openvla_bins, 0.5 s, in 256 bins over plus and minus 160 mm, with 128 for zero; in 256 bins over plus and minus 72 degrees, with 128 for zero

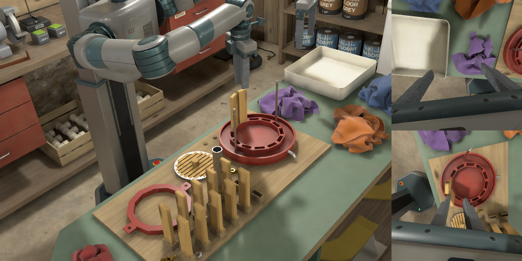R 157 -165 1453, 9 81 58, 42 50 -76, 34. L 428 -359 1665, 8 81 58, -51 53 -68, 128. Base. Camera 967, -9 -81 -58

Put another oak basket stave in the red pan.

119 177 48 132 163 153 68 128 128 128 128 128 128 255 128 128 128
